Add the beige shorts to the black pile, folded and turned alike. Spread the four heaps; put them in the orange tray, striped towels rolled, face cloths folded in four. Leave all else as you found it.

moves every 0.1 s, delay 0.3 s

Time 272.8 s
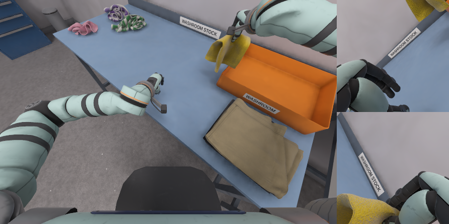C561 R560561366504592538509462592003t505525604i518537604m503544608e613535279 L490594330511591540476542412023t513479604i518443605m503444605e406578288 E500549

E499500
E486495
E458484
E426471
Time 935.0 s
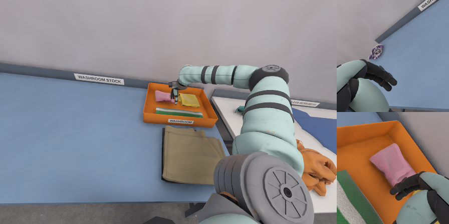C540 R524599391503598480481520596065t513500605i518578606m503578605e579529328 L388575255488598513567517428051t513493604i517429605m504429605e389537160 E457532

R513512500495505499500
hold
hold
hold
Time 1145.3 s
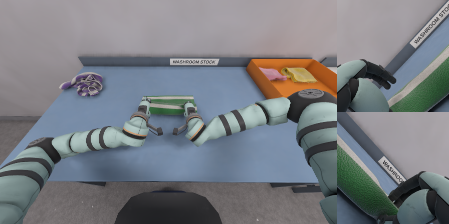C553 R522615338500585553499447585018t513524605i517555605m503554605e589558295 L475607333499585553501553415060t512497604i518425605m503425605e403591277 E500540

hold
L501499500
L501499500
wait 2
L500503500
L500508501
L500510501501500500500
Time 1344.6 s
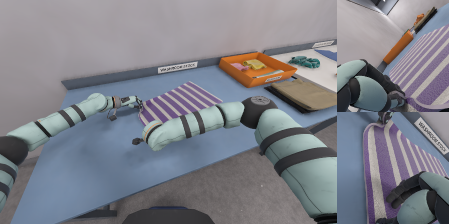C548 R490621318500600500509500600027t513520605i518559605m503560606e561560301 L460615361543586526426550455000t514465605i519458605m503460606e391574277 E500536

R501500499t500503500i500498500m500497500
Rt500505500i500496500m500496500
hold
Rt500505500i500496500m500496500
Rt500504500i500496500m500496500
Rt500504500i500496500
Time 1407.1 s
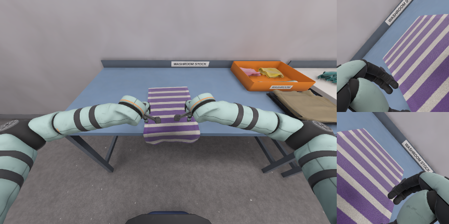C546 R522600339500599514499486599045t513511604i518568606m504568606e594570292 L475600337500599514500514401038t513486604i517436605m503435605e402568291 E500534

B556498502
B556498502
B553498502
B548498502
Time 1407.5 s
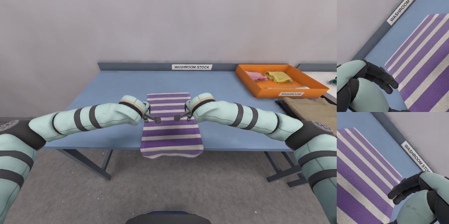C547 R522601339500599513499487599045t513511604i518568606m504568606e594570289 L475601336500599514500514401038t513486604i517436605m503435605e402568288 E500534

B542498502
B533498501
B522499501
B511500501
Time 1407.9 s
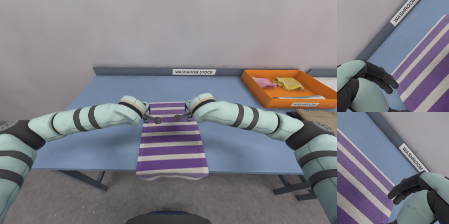C547 R522601338500599513499487599045t513511604i518568606m504568606e594569288 L475601335500599514500514401038t513486604i517436605m503435605e402567287 E500534

hold
hold
hold
hold
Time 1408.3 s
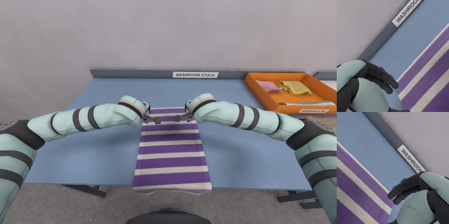C547 R522600337500599513499487599045t513511604i518568606m504568606e594569288 L475601335500599514500514401038t513486604i517436605m503435605e402567287 E500534

hold
hold
hold
R500504513499500500500t500501500i500498500m500498500 L501504512499500500500i500501500
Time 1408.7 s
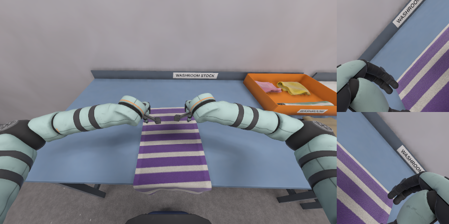C547 R522600339500599514499486599045t513511604i518568606m504568606e594570290 L475600336500599514500514401038t513486604i517436605m503435605e402568289 E500534

R501510528498501500500t500507500i500493500m500493500 L502510528498500500500t500494500i500505500m500506500
R501513534498501500500t500512500i500488500m500488500 L502512534497501500500t500491500m500509500
R501513534498500500500t500503500i500497500m500497500 L502512533498501500500t500496500i500504500m500504500
R501512533498500500500t501511498i500493498m500496498 L502512532499500500500t500497500i500504500m500504500
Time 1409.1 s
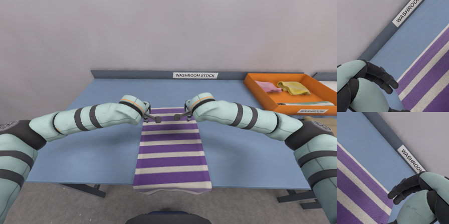C547 R522601341500599513499487599044t513511604i518567606m504568606e594570290 L475602338500599513500513401038t513486604i517436605m503435605e403568289 E500534

R501511532498501500500t500501500i500496500m500497500 L502511532498500500500t500497500i500504500m500503500
R501511532498501500500t500503500i500496500m500495500 L502511532498501500500
R501511531i499500500m500500501 L502511530499501500500t500498500m500501500
R501509520500500500500t501516496i499490497m500495498 L501510520t501489497i500508498m500503499
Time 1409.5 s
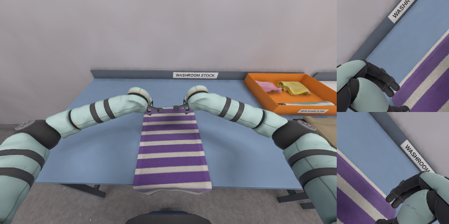C547 R522608356500600508500492600029t513519604i518559605m504560605e588572292 L476608353500600508500508400026t513480604i517441605m503442605e409571291 E500534

R500507508t500501500i500499500m500499500 L500507509t500499500i500501500m500500501
R500506503t500505499i500497499m500497499 L500506503t501491498i500505498m500503499
R500506502t499494502i501505502m500501501 L500506502500500500500t499504502i500496501m500499501
R500507502t500496501i500503501 L500506503
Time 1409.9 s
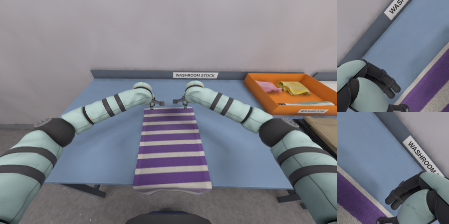C547 R523613368501600505501495600020t513524604i517554605m504557605e580573294 L477613365500600505499505400018t513476604i517446605m503445605e417572293 E500534

R500507502 L500506503
R500503501i500501500 L500504501t500503500
hold
hold
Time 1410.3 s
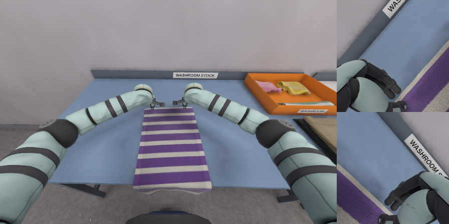C547 R523617370500600505501495600017t513525604i518554605m504555605e579575294 L476617367500600505499505400015t513474604i517446605m503445605e418574294 E500534

hold
R500501499 L500501499
R500504499 L500503499
R500505499 L500504499
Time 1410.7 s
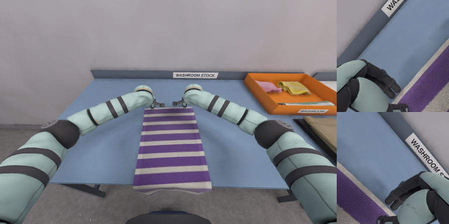C547 R523618371500600505501495600020t513523604i518555605m504555605e578575294 L477618368500600505499505400019t513477604i517445605m503445605e419574294 E500534

R500504499 L500504499
R500504498 L500504498
R500504498 L500504498
hold
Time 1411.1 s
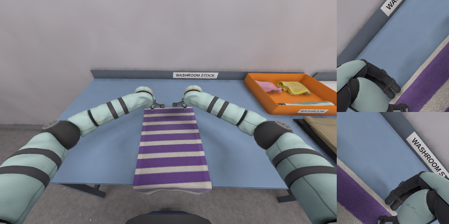C547 R523620371501600505501495600020t513523604i518555605m504555605e578576294 L477620368500600505499505400019t513477604i517445605m503445605e419575293 E500534

hold
hold
R501499502 L501499503
R502499505500501500500 L502499507
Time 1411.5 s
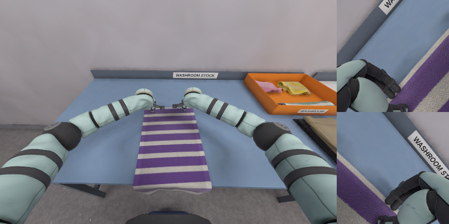C547 R523622371501600506501494600019t513524604i518555605m504555605e578577294 L477622368500600505499505400019t513477604i517445605m503445605e419576293 E500534

R503499506 L503498508500501500500
R503499506500501500500 L503498508
R503499506 L502499508501501500500t500500501
R503499505500501500500 L503499507
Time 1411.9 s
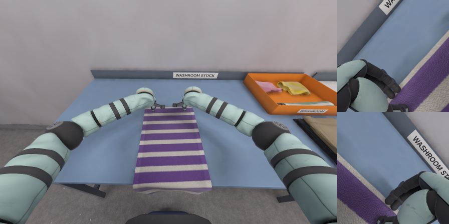C547 R523622372500600505502495600020t513523604i518555605m504555605e577577294 L477622370500600505498505400020t513477604i517445605m503445605e421576294 E500534

R503499505 L503498507500501500500
R503499506501501500500 L503498508t500499500
R503499506 L503499508
R503499505500501500500 L503499507501501500500
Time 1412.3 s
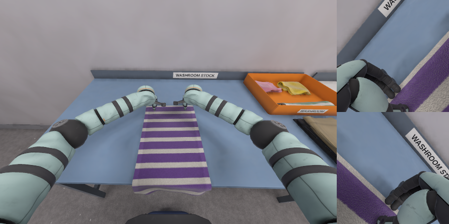C547 R524622375500600505503495600020t513523604i518555605m504555605e575576295 L478622374500600505497505400020t512478605i517445605m503445605e424575295 E500534

R503499505t499500501 L502499507
R502499506501501500500 L502499507t500499499
R503499506501501500500t499501500 L502499508500501500500
R503500505 L502499508t501498499
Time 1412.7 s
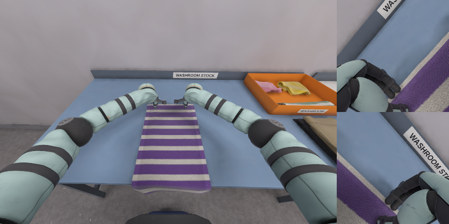C547 R526622378500600505504495600020t513523604i518555605m504555605e574575296 L480622378500600505496505400020t512477605i517445605m503445605e428574296 E500534

R502500505500501500500 L503498507501501500500
R503499505 L503498506
R502499503t500501500 L502499503
hold
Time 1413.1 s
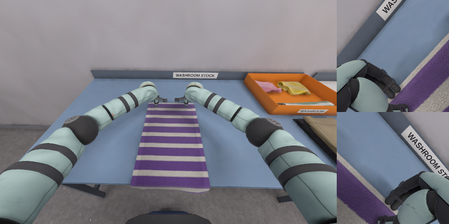C547 R527622381500600505505495600020t512523605i518555605m504555605e572575296 L480622381500600505495505400019t513477604i517445605m503445605e433573297 E500534

hold
hold
Lt500500501
hold
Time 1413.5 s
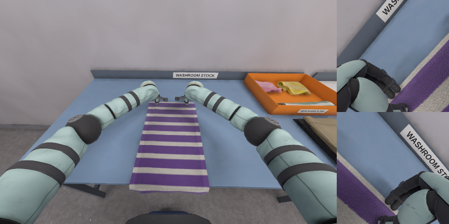C547 R527622383500600505506495600020t512523605i518555605m504555605e570574297 L481622383500600506494506400019t513476604i517445605m503445605e435573298 E500534

Rt501501499
Lt500501500
hold
hold
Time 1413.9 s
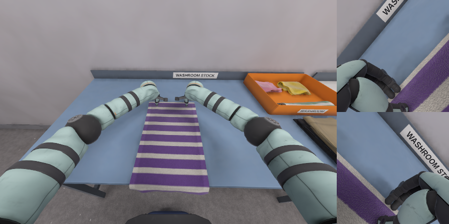C547 R527622383501600505506495600020t512523605i518555605m504555605e570574297 L481622383500600506494506400018t513476605i517445605m503445605e435573298 E500534

Rt501500500
hold
hold
Rt500500501
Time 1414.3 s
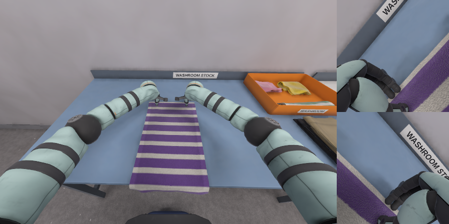C547 R527622382501600505506495600019t513524604i518555605m504555605e570574296 L481622383500600506494506400019t513476605i517445605m503445605e435573297 E500534

Rt500499501 Lt499501500
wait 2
R500499501501500500500 L500499501t500501500
R500499503 L500498503
R500500504501500500500 L500498504501500499500t500501500
R500500504 L500499504
R500499502501500500500 L500499501501500500500
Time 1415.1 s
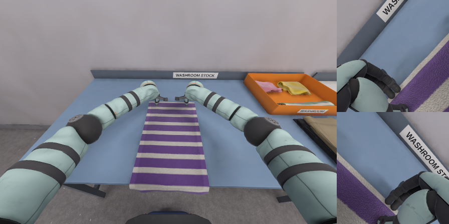C547 R527622383500600506506494600020t513523605i518555605m504555605e570574297 L481622384500600506494506400020t512477605i517445605m503445605e436573298 E500534

Lt500499500
hold
hold
Rt501501499 Lt501498500
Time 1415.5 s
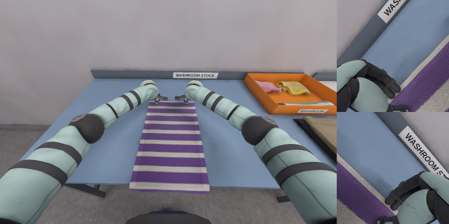C547 R527622385500600507506493600021t513522605i518555605m504555605e568574297 L481622386500600507494507400021t512478605i517445605m503445605e438572298 E500534

R500498499t501496499i500505500m500505500 L499497499t501505500i500494500m500494500
R500495499t501489499i500511500m500511500 L500494499t501512499i500489500m500488500
R500492499500499500500t500485500i500512500m500512500 L500491499500499500500t500515499i500489500
R500490498t500489500 L500490498t500509500
R500486492503499500500t499496500e510495500 L499487491503499500500t500503500m500497500
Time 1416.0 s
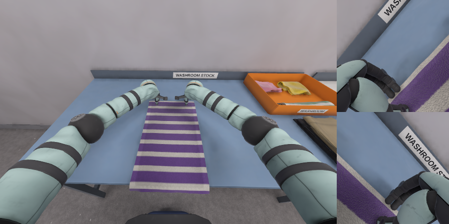C547 R527622385500600507506493600024t513521604i518557605m504557605e568574297 L481622386500600507494507400024t513479605i517442605m503442606e437572298 E500534

R499482481506499500500i500501500 L498482480506499500500e472499498
R498479473508498500500 L497479473508498499500t500499500
R497478472509498500500 L497478472509498499500
R498479473509499500500 L498479472509499500500
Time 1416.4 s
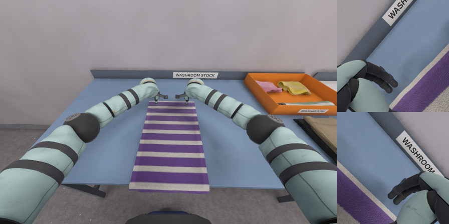C547 R527617383500600510505490599046t513510604i518568605m504568605e571572296 L481617383500599510496510401044t513490604i517433605m503433606e434571297 E500534

R498480473508499500500 L498480473508499500500
R498483471508499499500 L498483471508499500500
R498489467508499499500 L498490467508499500500
R498494465507500500500 L498494465507500500500e483508490
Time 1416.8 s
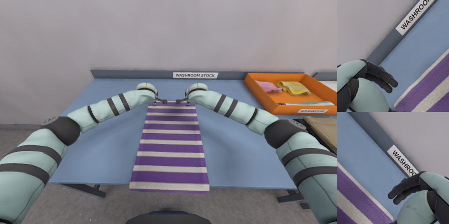C547 R526608372500597524502476597045t513510604i518568605m504568605e584573293 L480608372500597524498524403044t513489604i517433605m503433606e420572295 E500534

R497495464507500500500 L498495465507500500500e485508490
R497495464508500500500 L498495464507500500500e487510490
R498496465508500500500 L498496464507500500500e488512490
R498496465507500500500e506511491 L498496465508500500500e490513490
